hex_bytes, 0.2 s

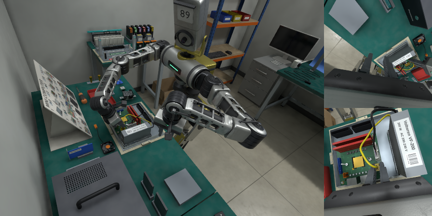R -119 707 671, 43 86 28, 53 1 -85, 11. L 87 565 496, -3 98 18, -93 -9 35, 31. Base. Camera 777, 8 64 76, 99 -13 0

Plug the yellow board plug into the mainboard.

800800800800800800FFC87F7377A28C292B8EBB6D800800800
